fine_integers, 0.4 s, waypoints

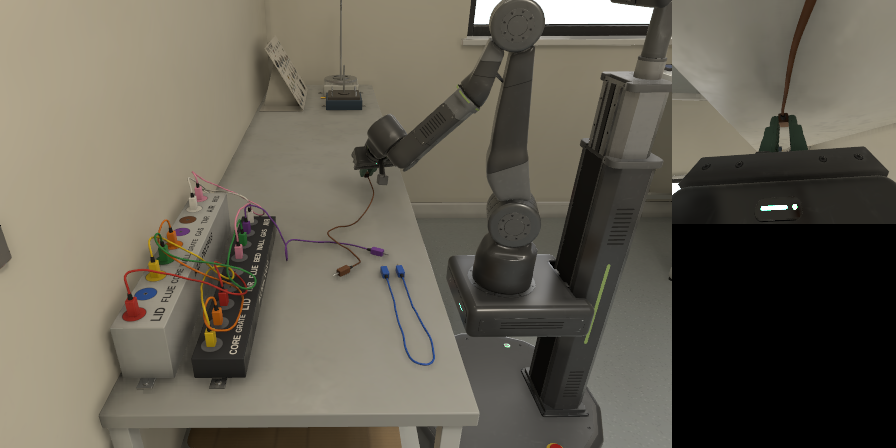R 394 -254 48, 16 -69 -71, 98 22 0, 13. Base. Camera 494 1053 567, -1 -89 -46, -100 1 0
39382,-25438,4794,15309,19190,-6355,1281,0,0,0

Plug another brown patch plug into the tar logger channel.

42499,-19197,10486,18447,17711,-4098,0,12,-1,0
